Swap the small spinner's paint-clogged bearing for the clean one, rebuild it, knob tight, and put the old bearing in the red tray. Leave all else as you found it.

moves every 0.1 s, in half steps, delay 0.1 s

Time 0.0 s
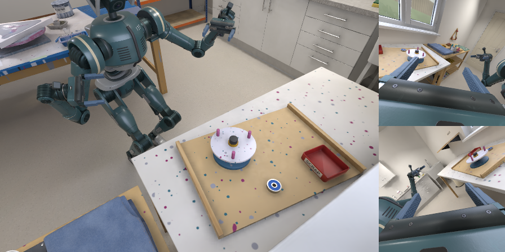C546 R406625429598508518513541410110e343684458 L523607495465508407406492534110e504660575

hold
R500496500 L500496500
R500486500e500486500 L500486500e500486500
R500472500e500470503 L500472500e499470501
R500460500e500460500 L500460500e500460500
R500450500e497456492 L500450500e504454499
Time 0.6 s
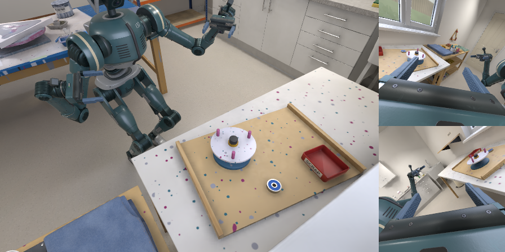C546 R406620429598508518513541410110e342681457 L523602495465508407406492534110e504657575

R500450500e497456492 L500450500e504454499
R500458500e500458497 L500458500e500458500
R500462500e501460501 L500462500e500460500
R500462500e501462501 L500462500e500462500
R500462500e501462501 L500460500e500462500
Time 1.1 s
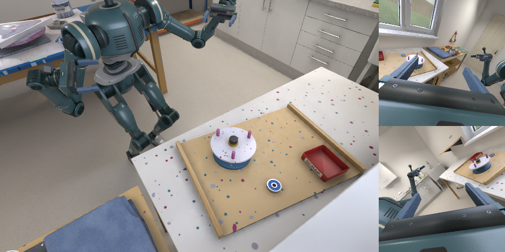C546 R406608429598508518513541410110e342669456 L523589495465508407406492534110e504645575

R500460500e500460500 L500458500e500460500
R500458500e500460500 L500460500e500460500
R500462500e500460503 L500462500e499462501
R500462500e500460503 L500462500e500462500
R500466500e503462506 L500466500e497464500
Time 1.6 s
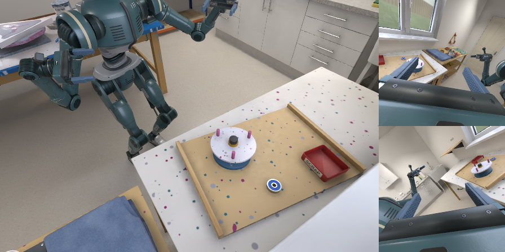C546 R406597429598508518513541410110e342658456 L523578495465508407406492534110e504634575

R500476500e504470513 L500476500e493472502
R500490500e503484511 L500490500
hold
hold
hold
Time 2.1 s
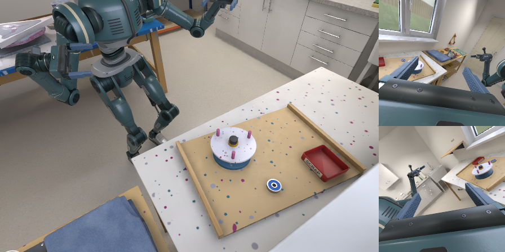C546 R406593429598508518513541410110e343652458 L523574495465508407406492534110e503628575

hold
hold
B505501497
B514502493
B524503488
B534504483
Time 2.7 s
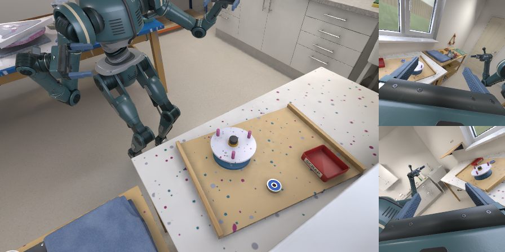C546 R408592427598508516512541409110e344652457 L526574492464508407407492535110e506628573

B543505479
B550506475
B555506472
B560506470
B564507468
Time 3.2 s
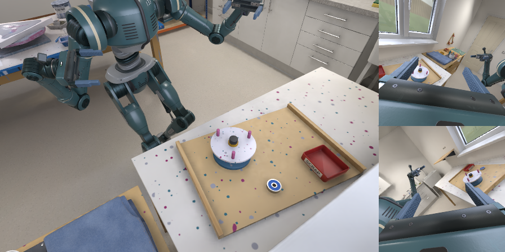C546 R420592412599508507503541409110e358652448 L544574465456508411411492544110e530628550

B566507467
B566507466
B565507467
B563507469
B558506471
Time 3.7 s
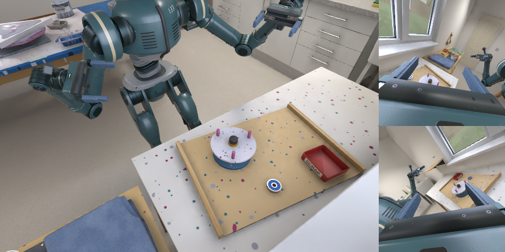C546 R435593389600508494492541409110e378652433 L564574426444508417417492555110e561628512

B553506473
B546505476
B538505480
B530504485
B521503490
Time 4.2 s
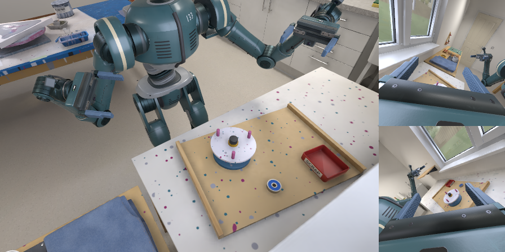C546 R444593371599508485483541410110e392652420 L576574396437508423422492562110e582628480

B511501495
hold
hold
hold
hold
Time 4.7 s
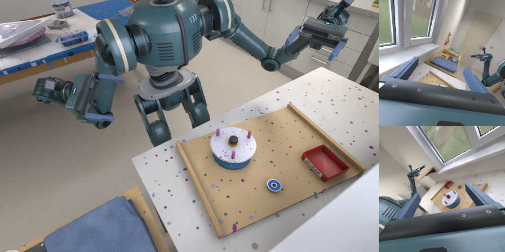C546 R445592369598508484482541410110e395652417 L577574392436508424423492564110e586628473

hold
hold
L493520487507500496460
L484542471515498490460
L477560458521498484460
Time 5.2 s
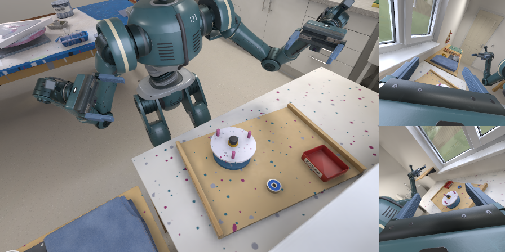C546 R445592369598508484482541410110e395652417 L576577390436513424423491563102e586628473

L471572452525498480460
L469578451528498480461
L471576455528496480500
L470574462528496480500e498492476
L468570469528498480500e497492472
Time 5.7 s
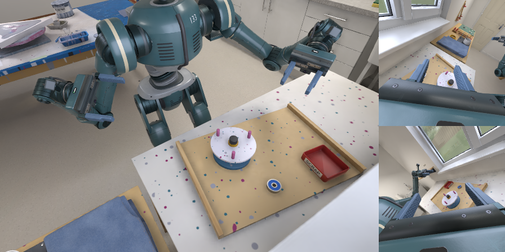C546 R445593369598508484482541410110e395652417 L569597377444542429419491558057e587625470

L468570472529498478500e497490472
L470568476529496478500
L467564482528496480500
L469560489528496480500
L470558493528498480500
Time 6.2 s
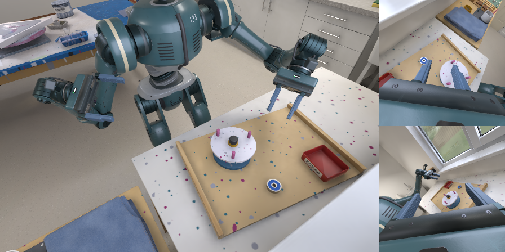C546 R445593369598508484482541410110e395651417 L560616370457570443416491554050e586623462

L467556496528498480500
L465548502528498480500
L465540508528498480500
L466532512528496480500
L468528516528496480500
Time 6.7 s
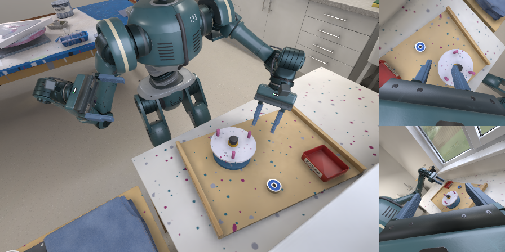C546 R445593369598508484482541410110e395651417 L551630371473590465413494549050e583620453

L462526519528498480500e492470462
L458528520528498480500e495462462
L448536525528498480500e492462462
L438542529527498481500e488458458
L448536525522498485500e487460462
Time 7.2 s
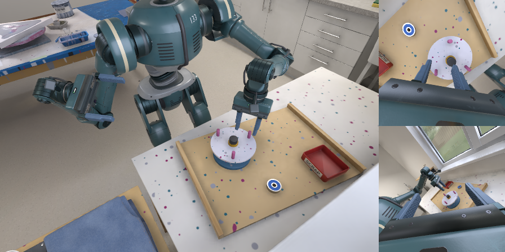C546 R445593369598508484482541410110e395652417 L538639376493599490411499546050e580612442

L464524518517498488500e485474472
L479512510e490488485
L493504504503500500500
hold
hold
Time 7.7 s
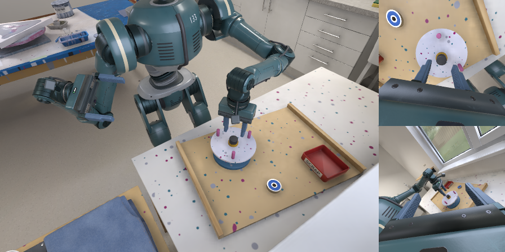C546 R445592369598508484482541410110e395651417 L532643380500600500411500545050e578606436

L500500500500500500500
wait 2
L501516501e506494503
L501532504e510492507
L501542504e507504510
L501544501
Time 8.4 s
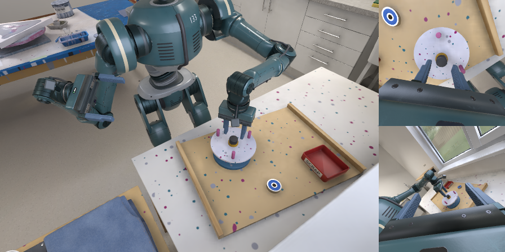C546 R445592369598508484482541410110e395652417 L532648380500600500411500545050e579605437

L500536500
L500524500500504500500
L500512500500528500500
L500504500500554500500
L500500500500566500500
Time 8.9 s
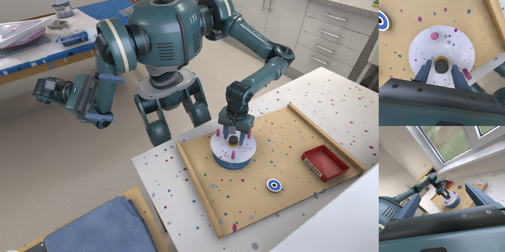C546 R445592369598508484482541410110e395651417 L532655380500600500418500557050e579607438

L500500500500562500500
L500500500500538500500
L500498500500514500500
hold
L500500500500500500470
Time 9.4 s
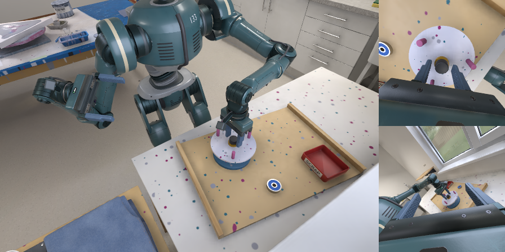C546 R445593369598508484482541410110e395651417 L532655380500600500444500583050e579605438

hold
hold
hold
hold
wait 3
L500500500500456500500
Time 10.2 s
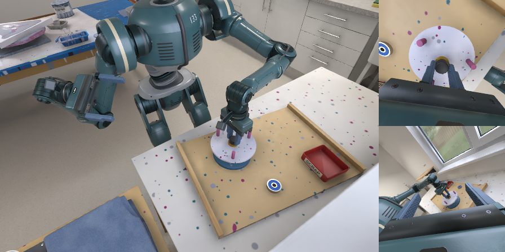C546 R445592369598508484482541410110e395651417 L532655380500600500444500583031e579605438

L500500500500414500500
L500500500500400500500
L500500500500398500500
L500500500500398500500
L500500500500400500500
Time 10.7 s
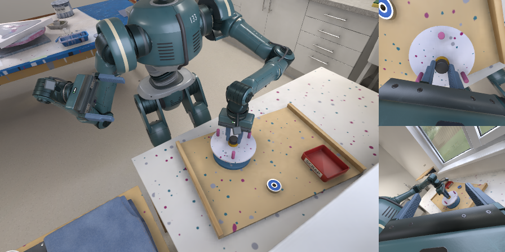C546 R445592369598508484482541410110e395651417 L532655380500600500404500528031e578608438

L500500500500400500500
L500500500500398500500
L500500500500398500500e499506501
L500500500500400500500
L500500500500400500500e499504501
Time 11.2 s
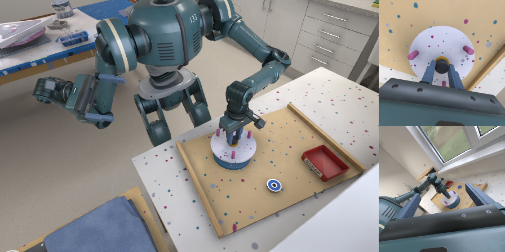C546 R445593369598508484482541410110e395652417 L532655380500600500422500437031e577612439

L500500500500398500500e503494500
L499500499500398500500
L499500499500400500500
L499500499500400500500
L499500499500406500500
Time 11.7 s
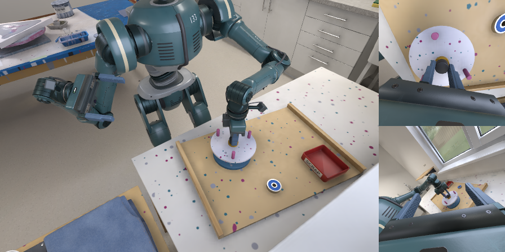C546 R445592369598508484482541410110e395651417 L532655380500600500507500400031e576614439

L499500499500442500500
L499500499500480500500
hold
hold
L499500499500500500510
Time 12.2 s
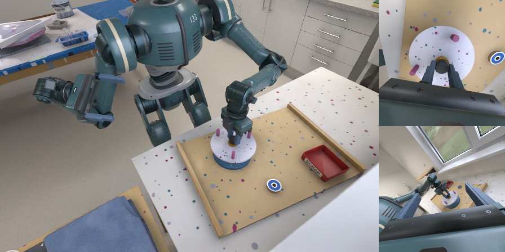C546 R445592369598508484482541410110e395651417 L532655380500600500550500414031e575616439

hold
hold
hold
L499500499500502500500
hold
L501500501
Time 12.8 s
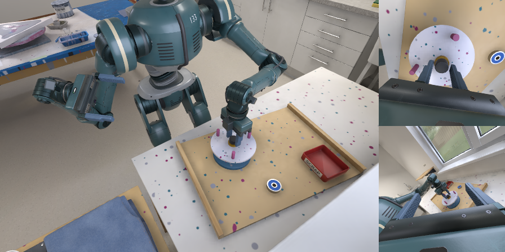C546 R445593369598508484482541410110e395651417 L532655380500600500550500414041e575616439

hold
L501500501500508500500
L501500501500544500500
L500500500500582500500
L500500500500600500500
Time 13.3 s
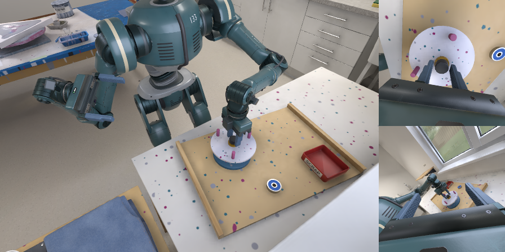C546 R445592369598508484482541410110e395651417 L532655381500600500537500407041e575615439

L500500500500602500500
L500500500500602500500
L500500500500604500500
L500500500500604500500
L500500500500602500500
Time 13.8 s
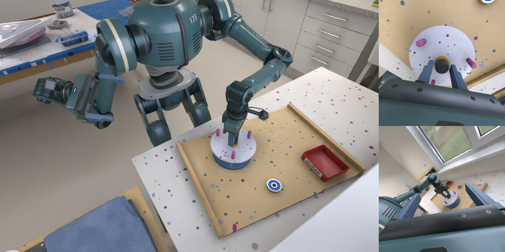C546 R445592369598508484482541410110e395651417 L532655381500600500453500412041e578609439

L500498500500602500500
L500500500500604500500
L500500500500604500500
L500500500500602500500
L500500500500602500500
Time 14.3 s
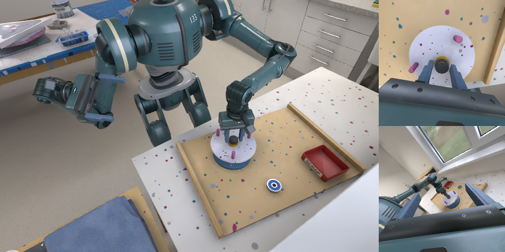C546 R445592369598508484482541410110e395651417 L532655381500600500400500500041e580604438

L500500500500602500500
L500500500500602500500
L500500500500604500500
L501500501500604500500
L501498499500602500500
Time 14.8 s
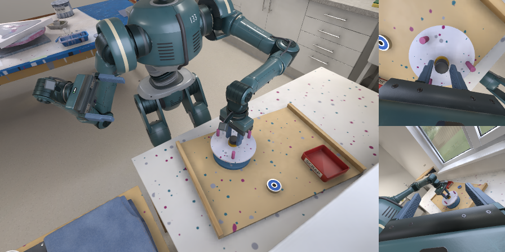C546 R445592369598508484482541410110e395651417 L532655381500600500444500583041e581600437

L500500500500602500500
L500500500500604500500
L500500500500604500500
L500500500500602500500
L500500500500602500500
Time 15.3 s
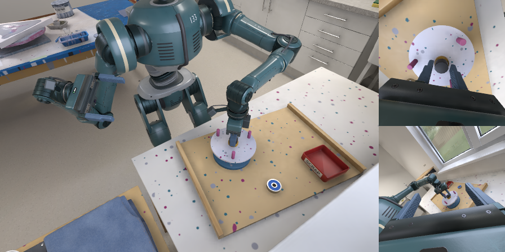C546 R445592369598508484482541410110e395651417 L532655381500600500538500592041e581597437

L500500500500604500500
L500500500500604500500
L500500500500602500500
L500500500501602499500
L500500500500596500500
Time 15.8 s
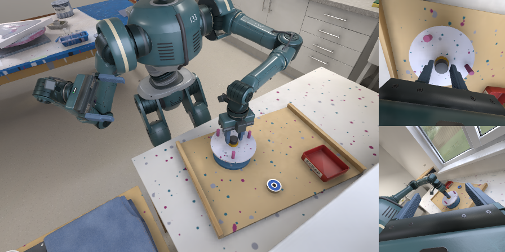C546 R445592369598508484482541410110e395651417 L532655381500600500598500520041e582594436

L500500500500560500500
hold
hold
L500500500500500500500
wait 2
L500500500500500500479
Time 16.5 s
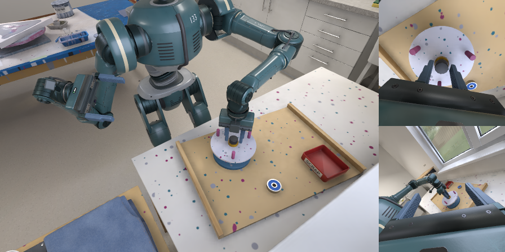C546 R445592369598508484482541410110e395651417 L532655381500600500596500474041e582593436

hold
hold
hold
L501500499500492500500
L500500500500456500500
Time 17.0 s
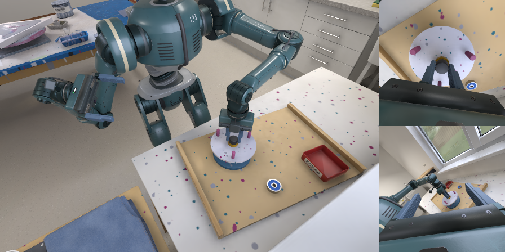C546 R445592369598508484482541410110e395651417 L532655381500600500596500474031e582593436

L500500500500418500500
L501500499500402500500
L501500499500398500500
L501500499500396500500
L501500499500398500500
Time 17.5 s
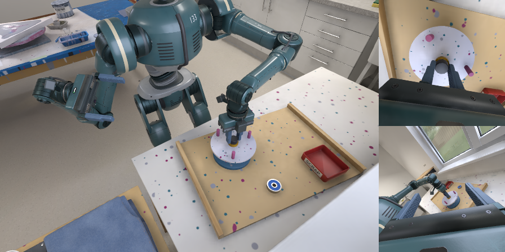C546 R445592369598508484482541410110e395651417 L532655381500600500590500543031e581594436

L503500500500398500500
L503500500500396500500
L503500500500398500500
L503500500500398500500
L503500500500398500500
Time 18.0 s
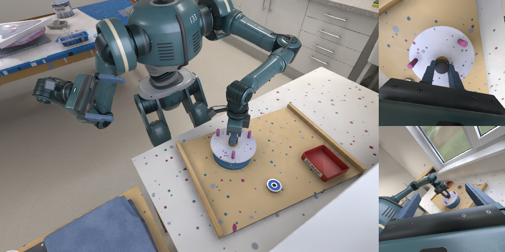C546 R445593369598508484482541410110e395651417 L532655380500600500515500599031e581597437

L503500500500398500500
L501500501500396500500
L501500501500396500500
L501500501500398500500
L501500501500398500500
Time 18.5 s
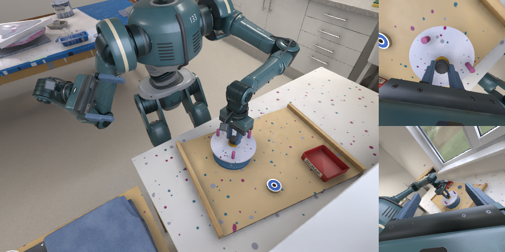C546 R445593369598508484482541410110e395651417 L532655380500600500426500568031e581601437

L501500501500398500500
L501500501500398500500
L501500501501398501500
L500500503501398501500
L500500503500398500500
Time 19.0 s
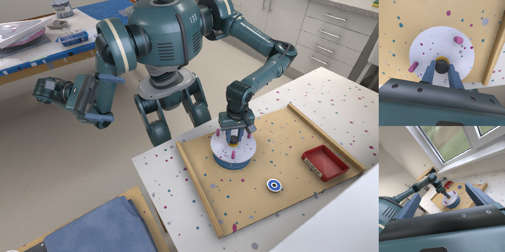C546 R445593369598508484482541410110e395651417 L532655380500600500403500477031e580604438

L500498503500398500500e493524504
L500498503500398500500
L499498501500398500500
L499498501499396501500
L499498501499396501500
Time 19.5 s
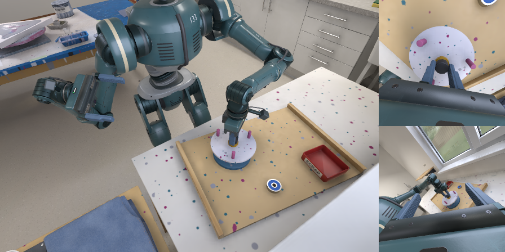C546 R445593369598508484482541410110e395652417 L532655380500600500464500407031e578610439

L499498501500398500500
L500498500500406500500
L500498500499442501500
L500498500499480501500
hold
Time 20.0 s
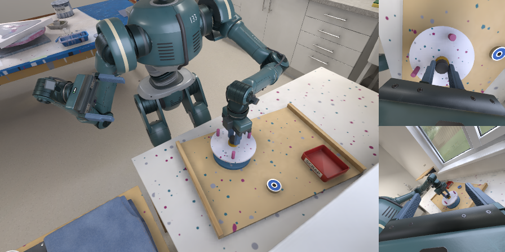C546 R445592369598508484482541410110e395651417 L532655381500600500545500411031e576615440

L500498500500500500500
L500498500500500500510
hold
hold
hold
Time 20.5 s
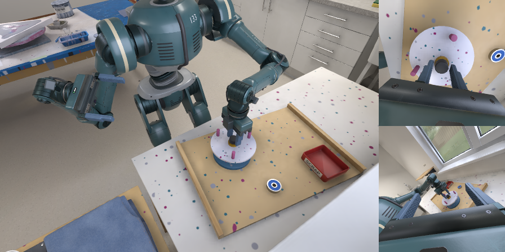C546 R445592369598508484482541410110e395651417 L532654381500600500547500411041e576615439

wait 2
L500502500500508500500
L500502500500544500500
L500500500500582500500
L500500500500598500500
L500500500499602499500
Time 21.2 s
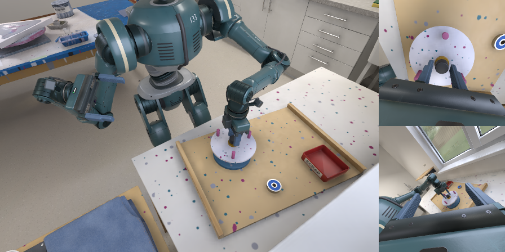C546 R445593369598508484482541410110e395652417 L532654381500600500516500401041e577613439

L501500501499604499500
L500500500500604500500
L500500500500602500500
L500498500500602500500
L500500500500604500500
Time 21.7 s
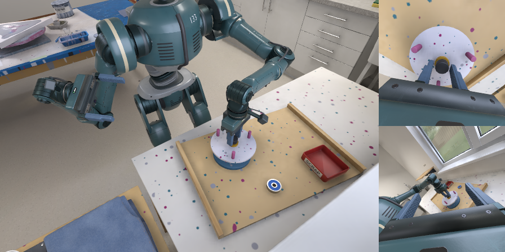C546 R445593369598508484482541410110e395652417 L532654380500600500427500432041e579607438

L500500500500604500500
L500500500500602500500
L500500500500602500500
L500500500500602500500
L500500500500604500500
